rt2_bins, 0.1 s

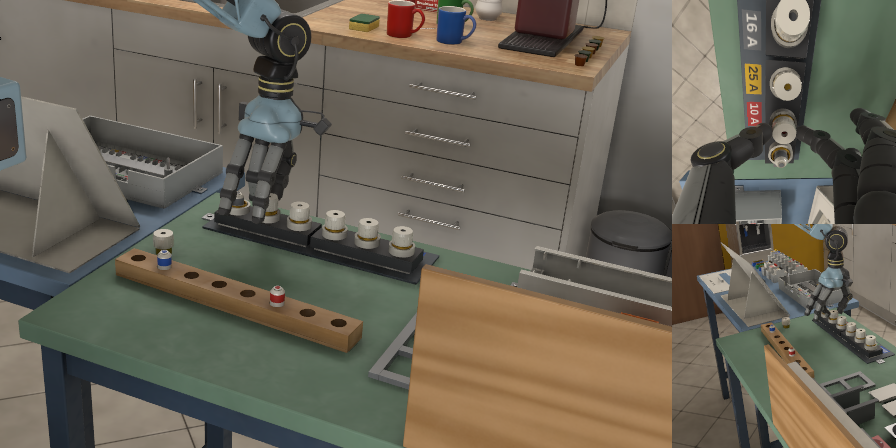R 856 63 78, -7 0 -100, -99 -12 7, 30, tips 0 -27 175, 30 95 176, 0 26 178, -30 101 174. Camera -410 -792 742, 79 45 -43, 51 -86 5

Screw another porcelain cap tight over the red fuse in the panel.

0 128 128 128 128 128 127 205 128 128 128 128 128 128 128 128 128 128 128 128
